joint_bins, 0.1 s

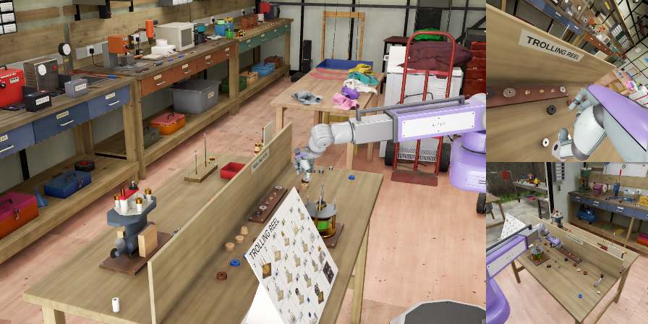R joints -27 84 115 -36 -77 82, 662 195 137, 0 1 -100, 65 -76 -1, 19, tips 17 21 105, 17 75 105, 6 37 87, -8 31 78, -18 32 70. Torso joints 701. Base. Camera 218 1976 907, 33 -87 -36, -93 -36 0

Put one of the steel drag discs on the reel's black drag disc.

134 125 136 126 131 130 52 128 128 128 128 128 128 128 128 128 128 128 128 128 128 128 128 128 128 128
